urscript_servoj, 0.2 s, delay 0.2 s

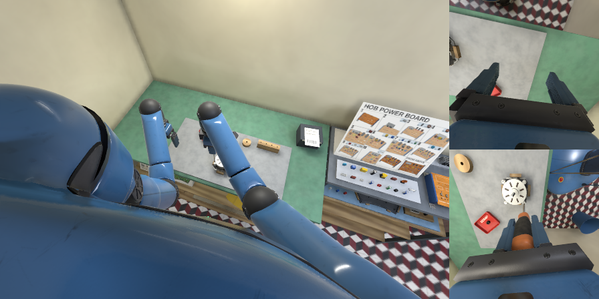R joints -53 39 65 0 -104 -54, 429 242 229, 0 -1 -100, -96 -29 0, 30. L joints 40 11 99 0 -110 -34, 400 480 165, 0 0 -100, -10 99 0, 94. Torso joints 803. Base. Head 25 60. Camera 90 28 912, 45 21 -87, 43 -90 0
servoj([-0.9211, 0.6883, 1.1300, -0.0059, -1.8212, -0.9495]) # right
rq_move(174) # right
servoj([0.6904, 0.1873, 1.7237, 0.0019, -1.9131, -0.5859]) # left
rq_move(0) # left
set_torso([0.803])
set_base([0.000, 0.000, 0.0000])
set_head([0.4405, 1.0528])

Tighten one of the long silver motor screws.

servoj([-0.9212, 0.6860, 1.1308, -0.0060, -1.8155, -1.8508]) # right
rq_move(189) # right
set_base([0.000, 0.000, -0.0004])
set_head([0.4384, 1.0529])
